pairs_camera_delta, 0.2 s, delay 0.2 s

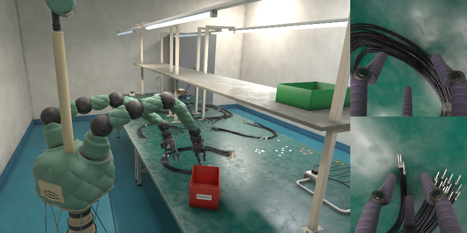R 181 311 1735, 22 87 43, 95 -28 9, 41. L -7 294 1645, 27 96 9, -86 28 -41, 70. Camera 807, 2 -96 -28

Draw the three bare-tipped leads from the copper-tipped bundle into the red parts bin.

R: position x=-5 y=+8 z=-11 rotation rx=-7.1 ry=-18.3 rz=-0.5 | L: position x=+0 y=+0 z=+1
